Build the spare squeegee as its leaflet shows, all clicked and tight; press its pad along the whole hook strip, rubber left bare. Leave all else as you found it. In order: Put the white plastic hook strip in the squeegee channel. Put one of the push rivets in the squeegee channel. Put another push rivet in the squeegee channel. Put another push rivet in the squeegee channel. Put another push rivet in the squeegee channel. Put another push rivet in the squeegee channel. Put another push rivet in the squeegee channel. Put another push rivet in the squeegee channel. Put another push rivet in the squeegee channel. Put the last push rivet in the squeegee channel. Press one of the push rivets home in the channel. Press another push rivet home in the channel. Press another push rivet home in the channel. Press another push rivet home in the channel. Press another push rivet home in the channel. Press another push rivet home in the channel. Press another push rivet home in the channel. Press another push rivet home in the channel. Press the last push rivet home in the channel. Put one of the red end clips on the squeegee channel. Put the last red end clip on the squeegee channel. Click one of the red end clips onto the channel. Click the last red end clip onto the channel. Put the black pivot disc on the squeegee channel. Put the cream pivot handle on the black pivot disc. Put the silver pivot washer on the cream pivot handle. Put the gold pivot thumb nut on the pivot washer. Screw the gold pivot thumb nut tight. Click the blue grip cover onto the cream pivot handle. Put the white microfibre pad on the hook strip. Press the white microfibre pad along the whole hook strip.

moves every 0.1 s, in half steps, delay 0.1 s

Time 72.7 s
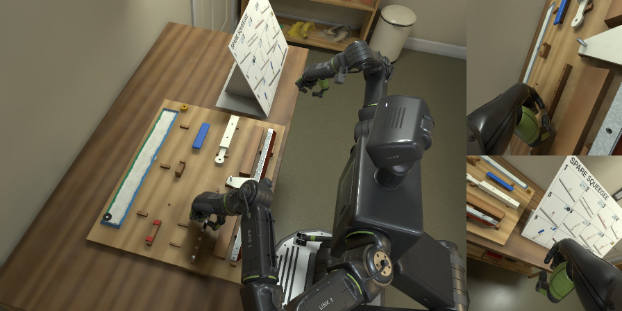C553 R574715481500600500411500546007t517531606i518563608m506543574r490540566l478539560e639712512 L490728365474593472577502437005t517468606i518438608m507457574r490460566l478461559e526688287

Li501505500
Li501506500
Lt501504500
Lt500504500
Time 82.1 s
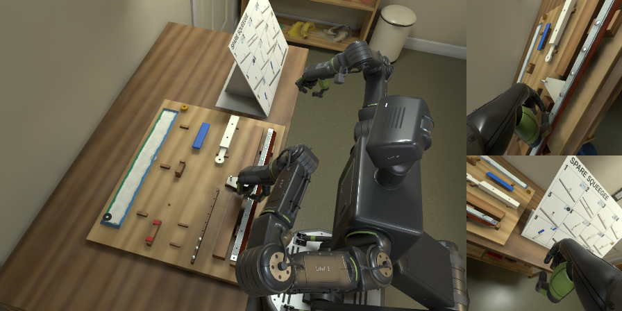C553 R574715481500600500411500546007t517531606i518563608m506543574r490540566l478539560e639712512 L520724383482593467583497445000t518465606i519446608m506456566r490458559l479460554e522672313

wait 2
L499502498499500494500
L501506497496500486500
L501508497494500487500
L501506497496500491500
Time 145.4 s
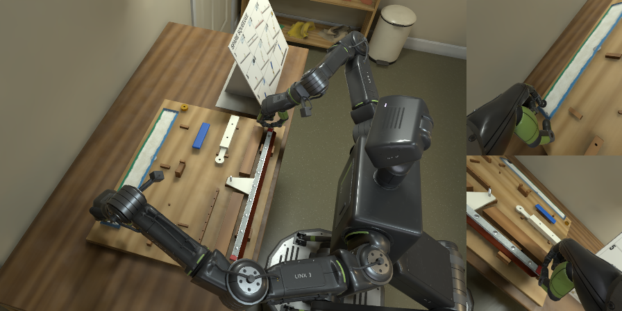C553 R540725452500600499401500513000t517540605i519552607m506544568r490542561l478540554e609688510 L432722367502600499581497441018t517476606i517430608m506457575r490460566l479461559e512692315

L463536510
L476534506
L487522501
L496510500498500501500
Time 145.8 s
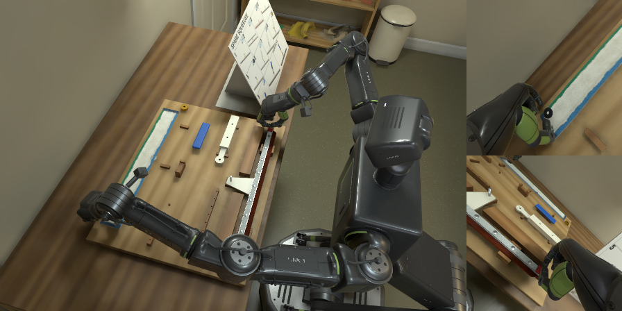C553 R540725452500600499401500513000t517540606i519552607m506544568r490542561l478540554e609688510 L423729370501600500586499449018t517476606i517430608m506457575r490460566l479461559e510696329

hold
hold
hold
hold
hold
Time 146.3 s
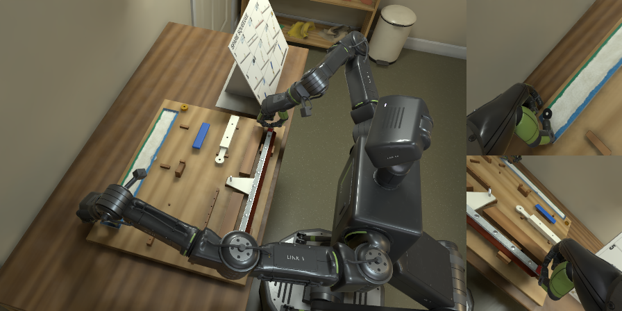C553 R540725452500600499401500513000t517540606i519552607m506544568r490542561l478540554e609688510 L422731370501600499586498449018t517476606i517430608m506457575r490460566l479461559e510697330

L503498497
hold
hold
hold
Rt501501499 L504502498t500495500i500505500
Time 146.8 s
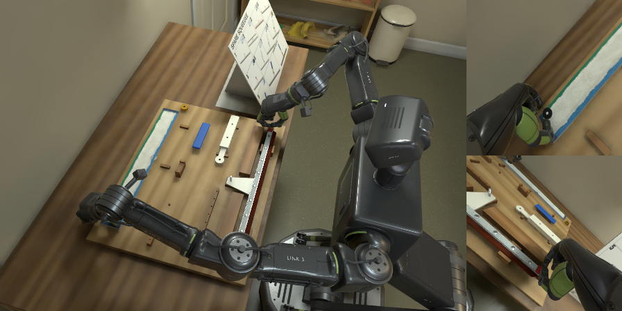C553 R540725452500600499401500513000t517540606i519552607m506544568r490542561l478540554e609688510 L422731369501600499586498449018t517476606i517430608m506457575r490460566l479461559e510697330

L504508498501498502500
L502510499i501505500
L502506499i501505500
Lt501499500i501505500
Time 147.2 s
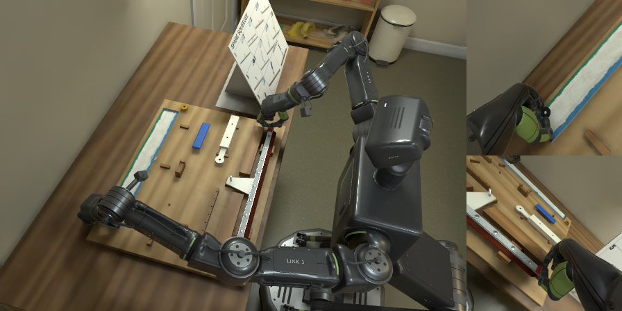C553 R540725452500600499401500513000t517540606i519552607m506544568r490542561l478540554e609688510 L422733369500600499586499449010t517472606i518435608m506457575r490460566l479461559e510698327

Lt500498500i500505500
Lt500499500i499500500
Lt500499499i500502499m500500499r500500499
L502500499t501496498i501505497m500500497r500500497l500500498
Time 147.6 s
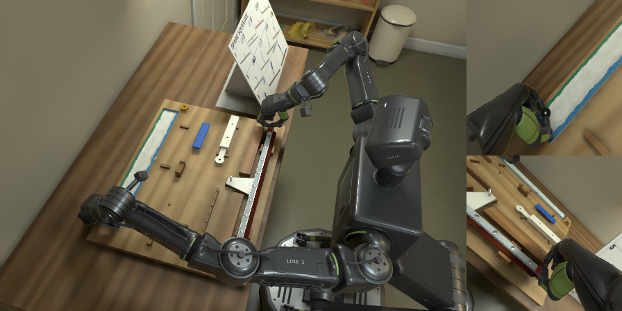C553 R540725452500600499401500513000t517540606i519552607m506544568r490542561l478540554e609688510 L422733370500600499586499449008t517471607i518438608m506457575r490460566l479461559e510698327

R502496499 L502498499l501500497
R500484500500498500500 L502490499i501505498m500500497r500500497
R497472503500494500500 L504480498m500500497r500500497l501499497
R498476505500478500500 L515466495m500500497r500500497
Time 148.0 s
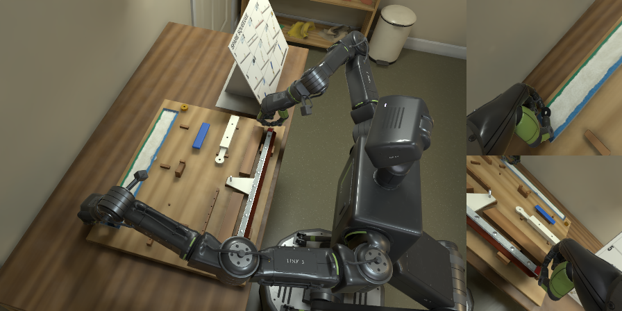C553 R540723452500600499401500512000t517540606i519552607m506544568r490542561l478540554e610688510 L422732370501600499586499449008t518470607i518438608m506457571r490460563l479461556e510698327

R498486505501462502500i501498500 L530452493m500500497r500500497l500500498e509470461
R496494506501454502500 L554444498m500500497l500499498
R497498508500454500500 L577448510
R497498508500464500500t501502499i500498499 L594468524m500499497r499499498
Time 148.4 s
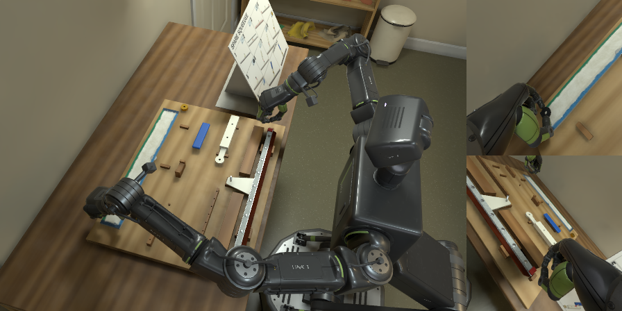C553 R539721454500600500401500484000t517540606i520551608m506544568r490542561l478540554e613691512 L430722370500600499586499450008t518470607i518438608m506457567r491460559l479460553e512692319

R498498505500478500500 L603486535
R498498501500490500500 L606494540l500499499e522480455
L606496540e518478468
L606496540r500498499e516480477
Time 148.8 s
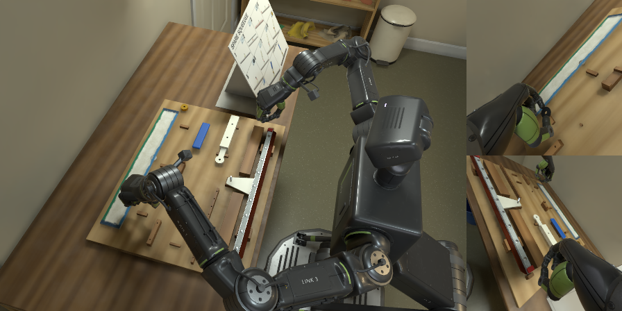C553 R538721455500600499405500470000t517540606i520551607m506544568r490542561l478540554e614694512 L452719377500600499586500450008t518470607i518438608m506456565r490459558l479459552e516688306

Ri500499499 L607494542e512480488
L607496542e509480496
L607494542e508478503
L606496540e507476510
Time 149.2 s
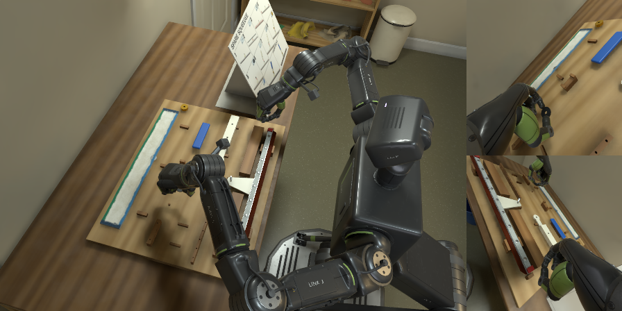C553 R538720455500600499405500470000t517540606i520551607m506544568r490542561l478540554e614694512 L474719386500600499586500450008t518470607i518438608m506456565r490458557l479459552e519683302

L603496539499502498500e506474517
L596496538e505474522
L585500534e504476524
R502498499 L568506524501500497500
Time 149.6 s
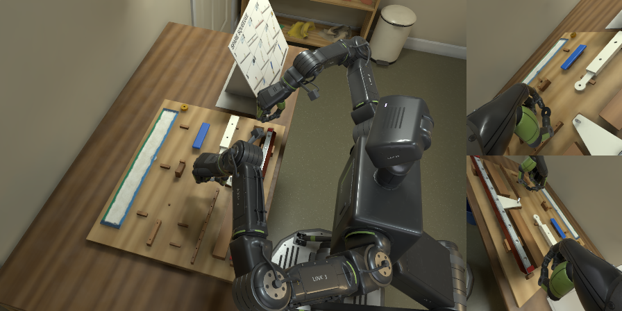C553 R538721455500600499405500470000t517540606i520551607m506544568r490542561l478540554e614694512 L496718395500600499586500449008t518470607i518438608m506456565r490458557l479459552e521678305

L549510517
L535516510
L527516507
L517510503
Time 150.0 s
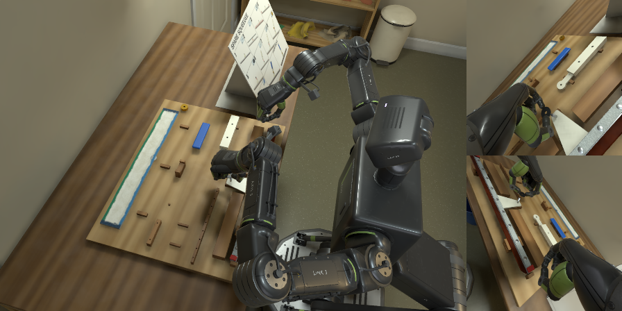C553 R538721455500600499405500470000t517540606i520551607m506544568r490542561l478540554e614694512 L506721399501600499586499449008t518470607i518438608m506456565r490458557l479459552e521675309

R501498497
hold
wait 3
R500498496
R502498495
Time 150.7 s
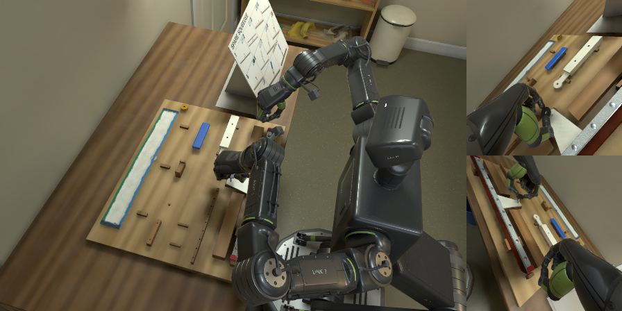C553 R538721455500600499405500470000t517540606i520551607m506544568r490542561l478540554e614694512 L507722399501600499586499449008t518470607i518438608m506456565r490458557l479459552e520675310

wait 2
Rt500501499
L499500498
L498504496
L498506496
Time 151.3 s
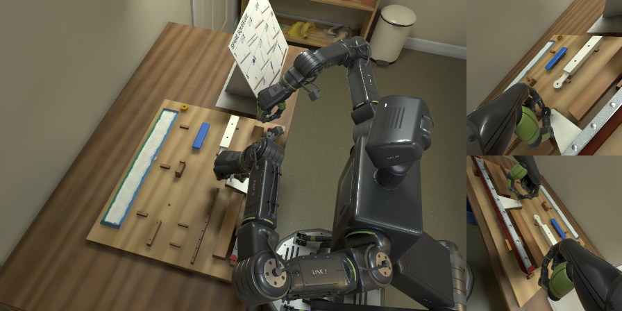C553 R538721454500600499405500470000t517540605i520551607m506544568r490542561l478540554e614694512 L507722399501600499586499449008t518470607i518438608m506456565r490458557l479459552e520675310

hold
L501500497
Rt501502500
hold
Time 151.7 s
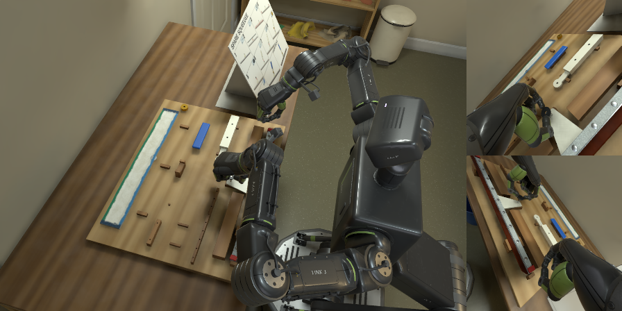C553 R538721454500600499405500470000t517540605i520551607m506544568r490542561l478540554e614694512 L507723399501600499586499449008t518470607i518438608m506456565r490458557l479459552e520676310

hold
L499500498
L499504498
L501508497
L501508497
L501512497
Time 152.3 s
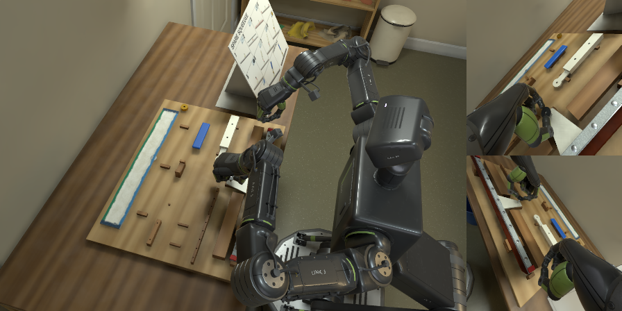C553 R538721454500600499405500470000t517540606i520551607m506544568r490542561l478540554e614694512 L507724399501600499586499449008t518470607i518438608m506456565r490458557l479459552e520676310

L502518499
L502518499
L501516497
hold
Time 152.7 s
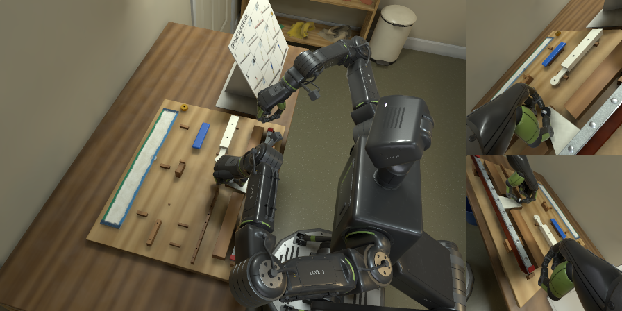C553 R538721454500600499405500470000t517540606i520551607m506544568r490542561l478540554e614694512 L507728399501600499586499449008t518470607i518438608m506456565r490458557l479459552e519678310

L499502498
hold
hold
Lt499498499i500505498
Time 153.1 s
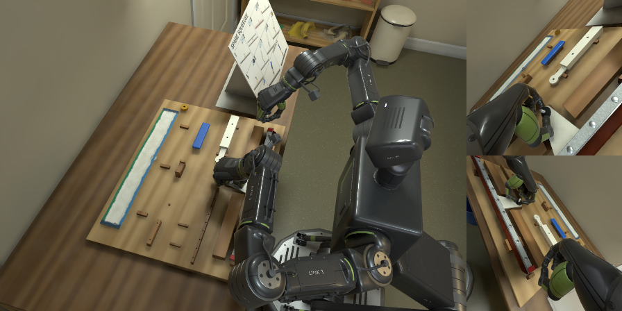C553 R538721454500600499405500470000t517540606i520551607m506544568r490542561l478540554e614694512 L507729399501600499586499449008t518470607i518438608m506456565r490458557l479459552e519679310

Lt500499499i500502499
Lt500501500i500499500
Lt500504501i500497500
Lt500506501i500494500
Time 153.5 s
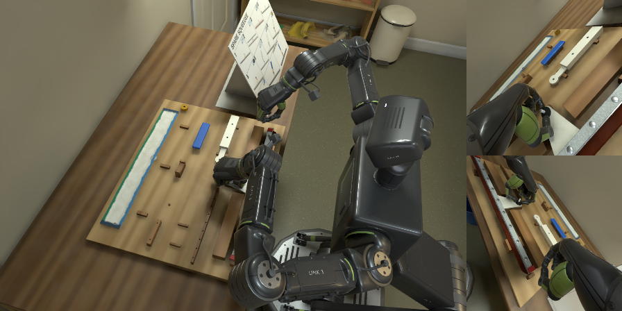C553 R538721454500600499405500470000t517540606i520551607m506544568r490542561l478540554e614694512 L507729399501600499586499449009t518471607i518437608m506456565r490458557l479459552e519679310

Lt499505500i499493500m500501504r500501504l500501502
Lt499503499i499495499m500500506l501503503
Lt499501499m500501507l501502505
L501496497m500500505r500500502l500501504
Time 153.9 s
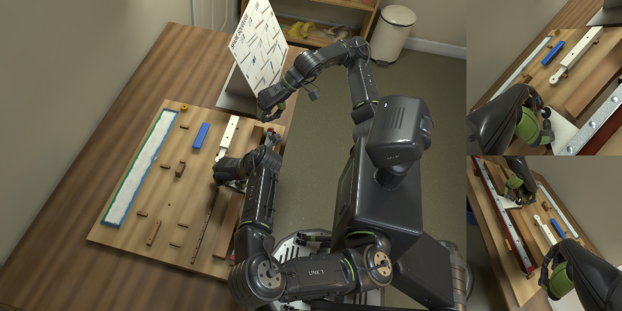C553 R538721454500600499405500470000t517540606i520551607m506544568r490542561l478540554e614694512 L507729399501600499586499449018t517477607i517430608m506456570r490459561l479461555e519678310

L502482499m500500504r500500502
L501464502r500500502l500500502e510480502
L500452515r500500502
L500448535r500500502l500500502
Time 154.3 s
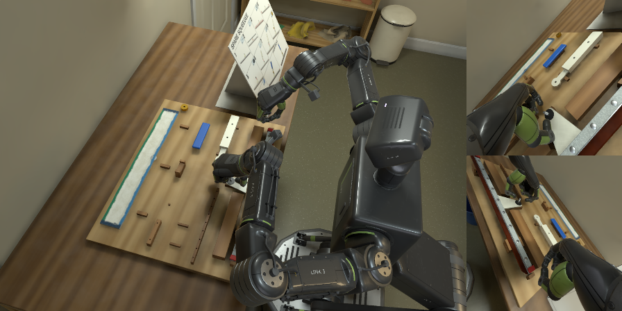C553 R538721454500600499405500470000t517540606i520551607m506544568r490542561l478540554e614694512 L507723401501600499586499449018t517477607i517430608m506456574r490459564l479461558e520675311

L499454557
L498462569r500501501
L497472556r500501501
Rt500501499 L498480536
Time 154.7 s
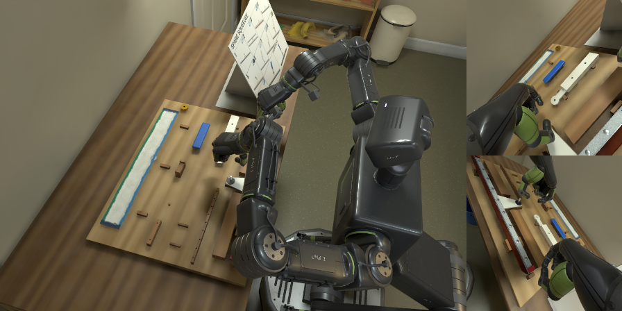C553 R538721455500600499405500470000t517540606i520551607m506544568r490542561l478540554e614694512 L506715412501600499586499449018t517477607i517430608m506456574r490459565l478461560e520672322

L500490515
hold
Rt501501499
hold
hold
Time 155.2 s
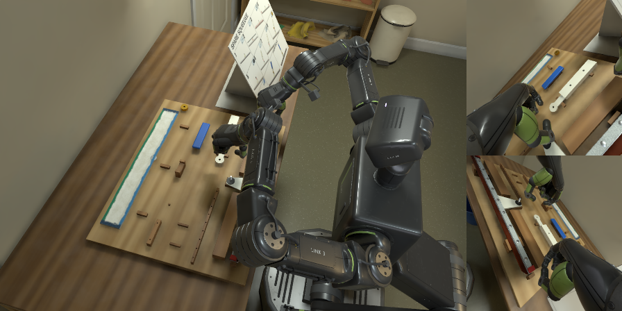C553 R538721454500600499405500470000t517539605i520551607m506544568r490542561l478540554e614694512 L506714416501600499586499449018t517477607i517430608m506456574r490460566l478461560e520671327

Lt500502504i500497506m500500504
Lt501511513i501486515m499495522
Lt502523517i504473517m498473543
Lt498531511i506471509m499448544
Rt500502500 Lt498524504i505484502m500445527
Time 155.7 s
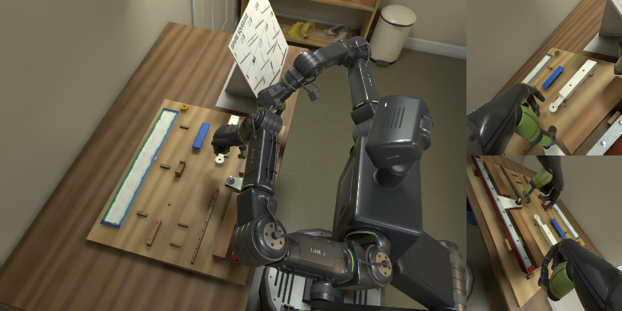C553 R538721454500600499405500470000t517539605i520551607m506544568r490542561l478540554e614694512 L506714416501600499586499449053t518493622i519407625m504443610r490460566l478461560e520671327

Lt498512500i504493499m502466507
Lt499505499i502497499m502484499
Lm501494499
R501494497 L500498500t499495501i500507501m500506500
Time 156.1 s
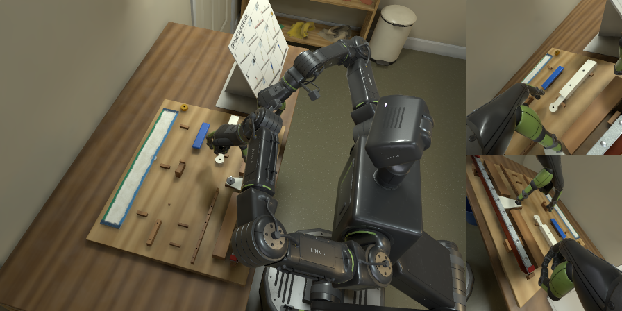C553 R538721454500600499405500470000t517540606i520551607m506544568r490542561l478540554e614694512 L506714416501600499586499449096t516512623i524396625m506396625r490460566l478461560e520671327

R501480497t500497500i499504500m500500502r500499501l500500501 L501498506505496498500t499484501i500511500m500513500
R504464500t500489501i498513501m500499504r500499503l500500502 L501500517513490494500m500512500
R521462513500512500500t500485502i498518501m500500505r500498504l500500503 L500500530520482491500t500488500i500505498m500512500e500500515
R541470528500526500500t500487500i498515500m500499504l500500502 L501504541526476489500t500489500i500508499m500512500
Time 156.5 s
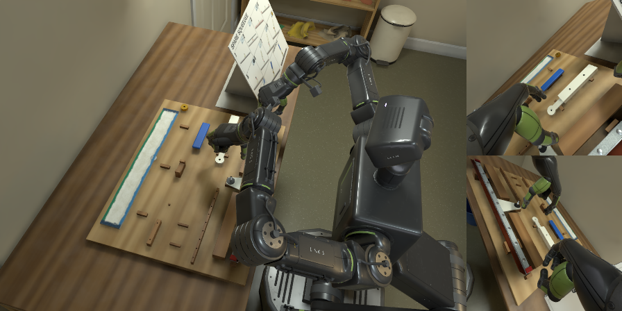C553 R540715456501600499404500474008t517531607i518563608m506543572r490540563l478540556e614693512 L506714420504600508590499456072t515496624i523408625m506409625r490460566l478461560e520671328

R564484546500540500500t500492500m500500502r500500502l500500502 L504506549530472489500t500488500i500512500m500512500
R581496558500550500500t500497499m500500501 L502510549530474489500t500495500i500513500m500505500
R590502563502556499500r500501501l501499502 L502514548521482493500t500497500i500505500m500505500
R589504561502556499500m500500501 L500518548509492496500t500497500i500503500
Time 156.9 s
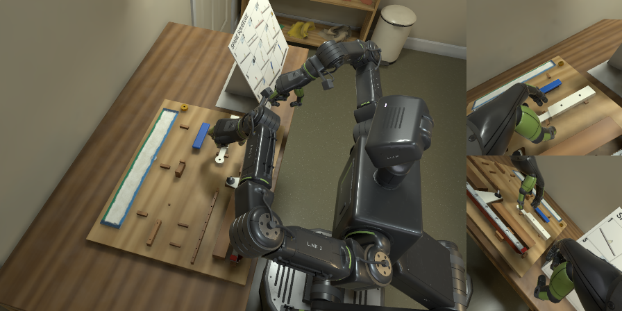C553 R556714468500600499400500508019t517523606i517571607m506543574r490540566l478540559e628701513 L506716432509596528596499472051t515487624i523421625m506420625r490460566l478461560e519674334

R583504559501552497500i500499500 L496522550
R575502554501548497500 L495524548i500503500l501500499
R557502540501536497500 L496520539t500501500i501500500l501500500
R537500525501524497500 L496514526t500499500i501500500e504502529
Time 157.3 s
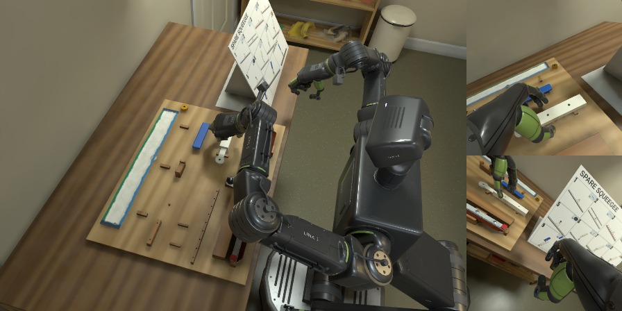C553 R571714478499600499408500539019t517523606i517570607m506543574r490540566l479539560e637709512 L506721441509595528596499473046t515484624i523423625m506422625r490460566l479461560e518676343

R517498510501512497500 L499508512
R505498502 Lt500499500
Li499500500
hold
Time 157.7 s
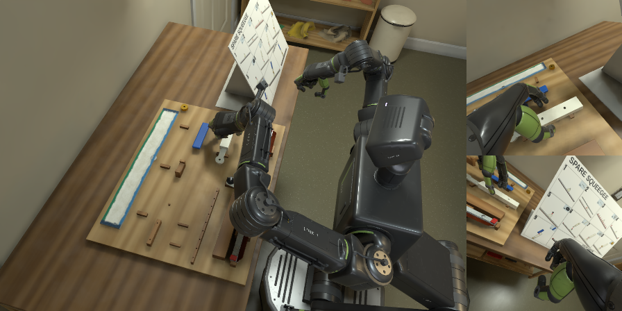C553 R574715481500600499411501546019t517523606i517570607m506543574r490540566l479539560e639712512 L505722444509595529596499473046t515484624i524423625m506423625r490460566l479461560e519676346

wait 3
R497498497
hold
R499498498
hold
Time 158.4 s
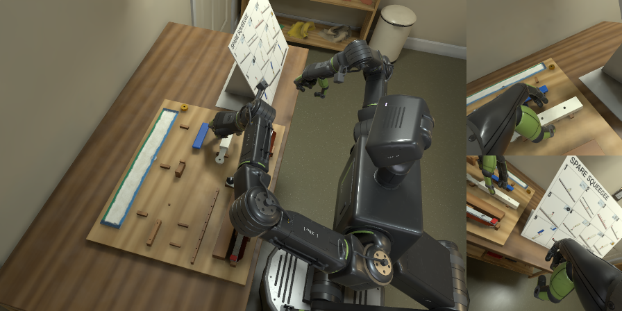C553 R574715481500600499411501546019t517523606i517570607m506543574r490540566l479539560e639712512 L505722444509595529596499473046t515484624i523423625m506423625r490460566l479461560e519676346

hold
L499510498t500495500i500505500m500505500
L499522498
L499524498t500495500i500505500m500505500
L498518496t500496500i500505500m500505500
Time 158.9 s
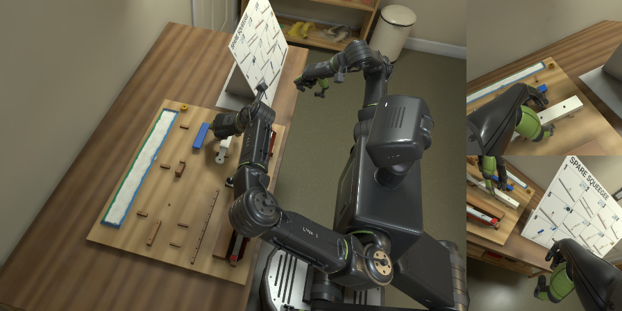C553 R574715481500600499411501546019t517523606i517570607m506543574r490540566l479539560e639712512 L505725444509595529596499473039t515480625i523426625m506426625r490460566l479461560e518678346

Lt500496500i500505500m500505500
L499502498t500496500i500505500m500505500
Lt500495500i500505500m500505500
Lt500495500i500505500m500505500
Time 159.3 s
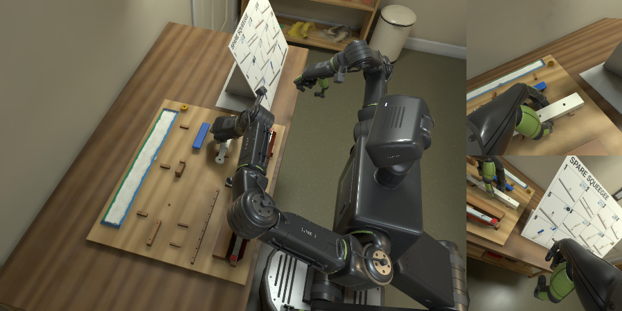C553 R574715481500600499411501546019t517523606i517570607m506543574r490540566l479539560e639712512 L505727444509595529596499473028t515476625i523432625m506432625r490460566l479461560e518679346

Lt500499500i500501500m501500500
Lt500491498i500503499m500503499r500500499l500500499
Lt501483495i499507498m500507497r500500497l500500497
R498498496 Lt502478493i499510497m499510496
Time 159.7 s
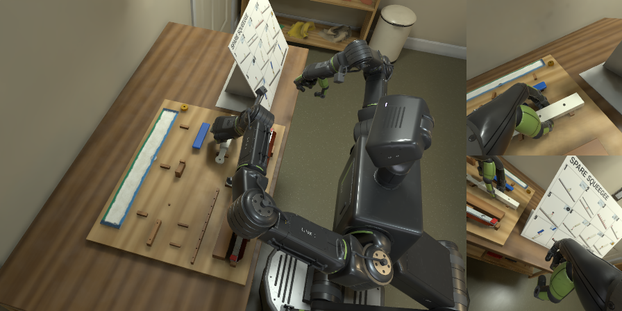C553 R574715481500600499411501546019t517523606i517570607m506543574r490540566l479539560e639712512 L505727444509595529596499473024t515473624i524434625m506434625r490460565l479461559e518679346

R489500490500492500500 L499490498r500500497l501500497
R475502478500484500500 L499478498t502479494i499512497m499512496r500500497l501499497
R457506467500474500500 L498458496
R440508454501464502500 L497448493500496500500r500500497l500500498
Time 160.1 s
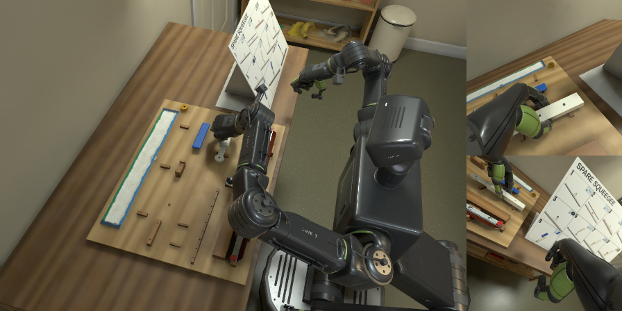C553 R570715478501600499408501539019t517523606i517570607m506543574r490540566l479539560e638710512 L505725444509595529596499473022t515472624i524435626m506435625r490460561l479460555e518678346

R430508446501456502500 L489454481500480500500t502478493m500511496l500500498
R426508441500452500500e460462505 L482472469500460500500r500499497l500500498e519468503
R424510442498452501500 L477486462500448500500e520468506
R424510442499452503500 L473492459500444500500l500499498
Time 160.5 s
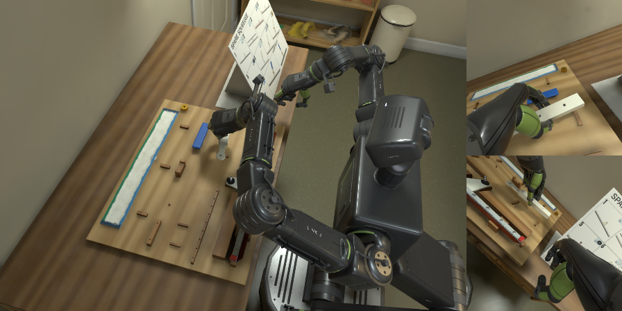C553 R555718467501600500400501507019t517523606i517570607m506543574r490540566l479539560e630703513 L502717440503595530600499493022t515473624i524435626m506435625r490459558l479460553e521673346

R430510446499456503500 L472494458500444500500
R438508453499460503500 L472494458500444500500t503478493r499499499
R453504464499470503500 L472496458500444500500
R472502476501482502500 L474496457498444501500e514490522
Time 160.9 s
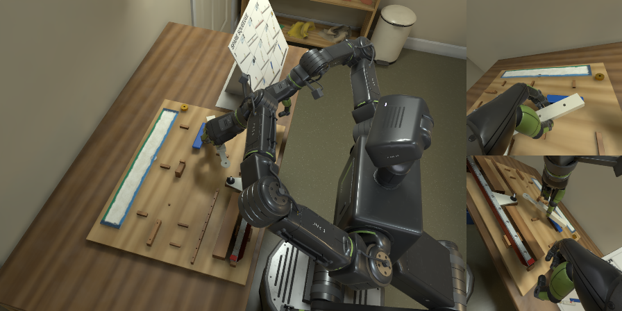C553 R540720456501600500404501474019t517523606i517570607m506543574r490540566l479539560e615694512 L494716430489595528592499539022t515473624i524435626m507435625r490458557l478459551e524669349

R488500488501492502500 L474494457498444501500r500498499l500499500e515492524
L475494459498444501500e511498526
R501498497 L476494460500446500500e504508523
L478496461500450500500e494520520
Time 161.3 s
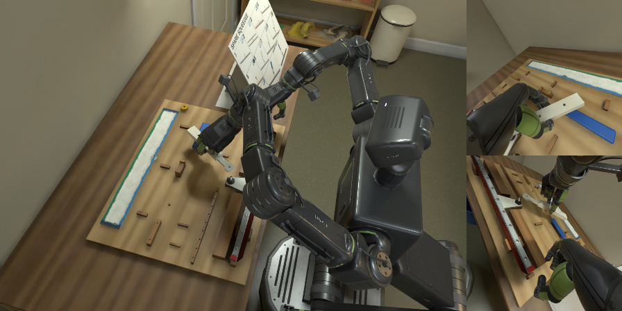C553 R538721455501600500405500470019t517523606i517570607m506543574r490540566l479539560e614693512 L489715422479595522572500570022t515473624i524435626m507435625r490457556l478458551e526668353

L482502460500456500500e490522511
L486504458500462500500
L489506457500464500500
L493506459498466501500e501500502
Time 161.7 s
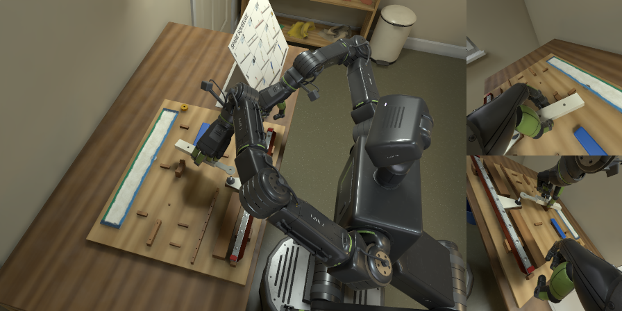C553 R538721454500600500405500470019t517523606i517570607m506543574r490540566l479539560e614693512 L485716412473595513543499590022t515473624i524435626m507435625r490457556l478458551e524672355

L494504468498472501500e505496502
L497502475500478500500
L500500485
L499500494500496500500
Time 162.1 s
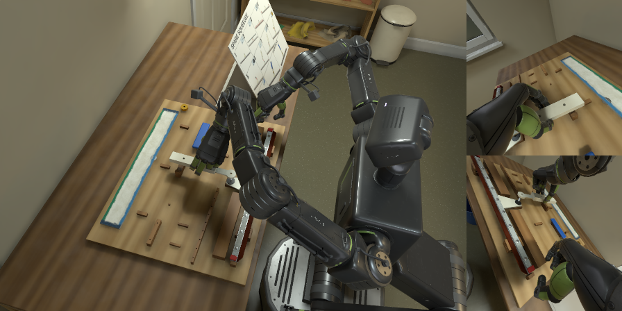C553 R538721454500600500405500470019t517523606i517570607m506543574r490540566l479539560e614694512 L484717407471595509528500596022t515473624i524435626m507435625r490457556l478458551e524672355

L501498497
hold
hold
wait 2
R503496497
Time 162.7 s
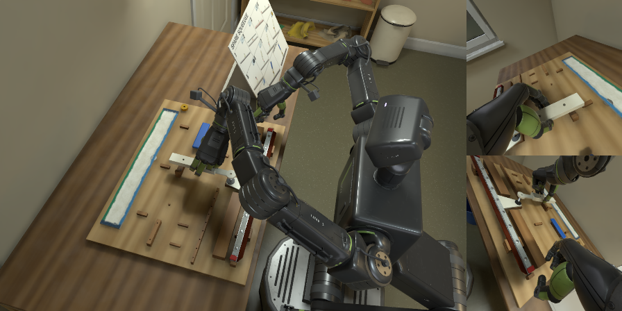C553 R538721454500600500405500470019t517523606i517570607m506543574r490540566l479539560e614693512 L484717407471595508527500596022t515473624i524435626m507435625r490457556l478458551e524672355

hold
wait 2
L501502497
L503504497
L502506495
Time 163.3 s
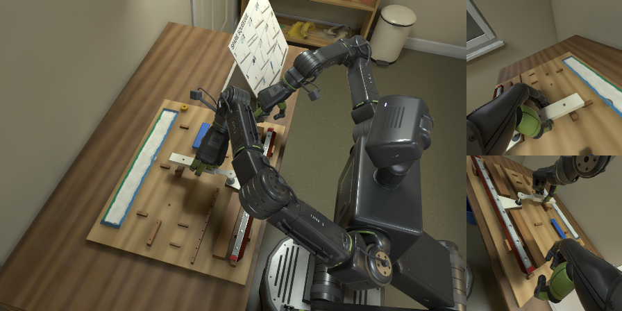C553 R538720454500600500405500470019t517523606i517570607m506543574r490540566l479539560e614693512 L484718407471595508527500596022t515473624i524435626m507435625r490457556l478458551e524672355

L501504497
hold
hold
hold
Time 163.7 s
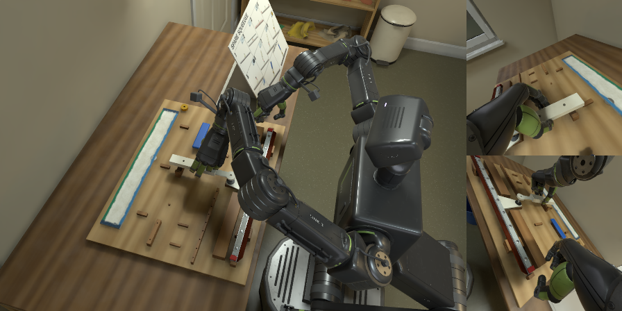C553 R538720454500600500405500470019t517523606i517570607m506543574r490540566l479539560e614693512 L484719407471595508527500596022t515473624i524435626m507435625r490457556l478458551e524672355

L503500497499498503500
L503502497
L501504497
L501506497
L501512497
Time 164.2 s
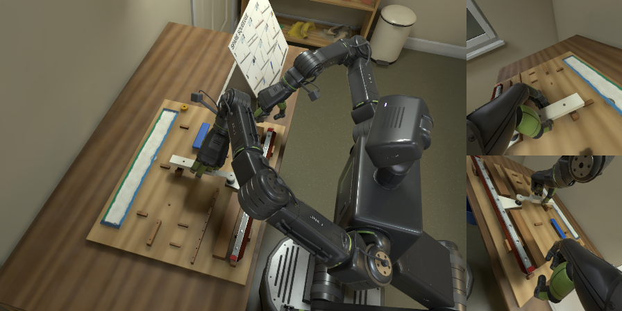C553 R538720454500600500405500470019t517523606i517570607m506543574r490540566l479539560e614693512 L484720406470595507527501596022t515473624i524435626m507435625r490457556l478458551e524673355

L501516497
L501516497
L501514497t504478493i498512496m499511495
hold
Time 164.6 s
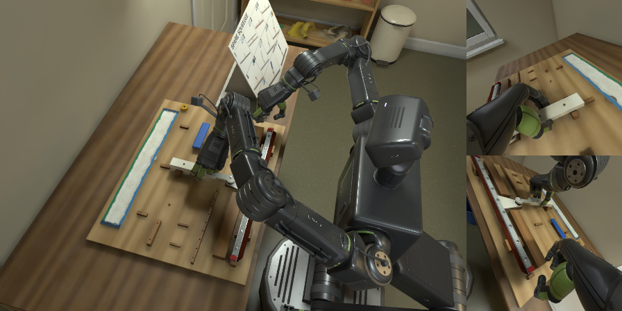C553 R538720454500600500405500470019t517523606i517570607m506543574r490540566l479539560e614693512 L484723406470595507527501596022t516473624i524435626m507435625r490457556l478458551e523675355

L501500497
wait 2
Rt500502500i500498500 Lt502489497i499506498m500505498
Rt501505499i501495499m500500498r500500498l500500498 Lt499500500i500501500m500501500
Rt500502500i500498500m500500499r499500500l500499500 Lt500502500i500498500m500498500
Rt501506498i501494498m500500497r500500498l500500498 Lt500504500i500496500m500496500
